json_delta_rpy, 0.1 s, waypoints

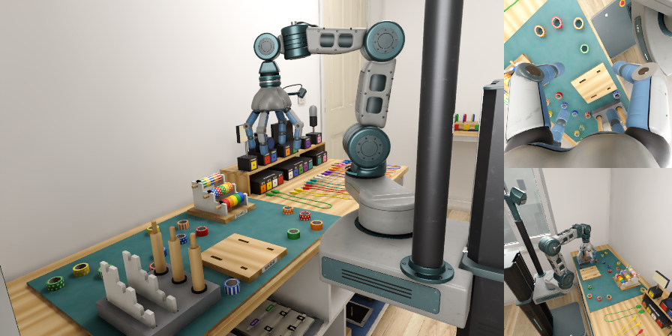R 385 1 1101, 0 0 -100, -22 98 0, 113, tips 0 -65 158, 68 0 158, 0 68 158, -68 0 158. Base. Camera -181 799 1294, 61 -75 -26, -78 -62 -7

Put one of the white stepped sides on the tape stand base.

{"arm": {"position": {"x": 25.8, "y": 102.0, "z": 0.1}, "rotation": {"roll": 0.2, "pitch": 0.1, "yaw": 7.9}, "grip": 0.50, "thumb": {"thumb_x": 0.0, "thumb_y": 19.0, "thumb_z": 0.0}, "index": {"index_x": -17.9, "index_y": 0.0, "index_z": 0.0}, "middle": {"middle_x": 0.0, "middle_y": -17.9, "middle_z": 0.0}, "ring": {"ring_x": 17.9, "ring_y": 0.0, "ring_z": 0.0}}, "base": {"forward": 0.2, "left": 0.0, "turn_left": 0.0}}
